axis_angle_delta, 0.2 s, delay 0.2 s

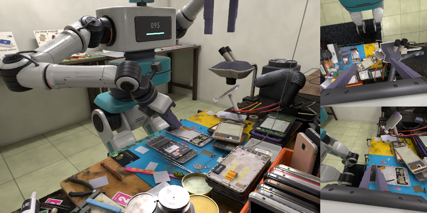R 394 -158 24, -1 67 -74, 100 -4 -5, 19. L 440 18 316, 0 0 -100, 0 100 0, 128. Camera 843 -653 341, -67 65 -36, 70 71 -3

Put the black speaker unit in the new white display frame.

right position: 0.0 0.0 -0.2; gripper: 3.4
left position: 0.0 0.0 0.0
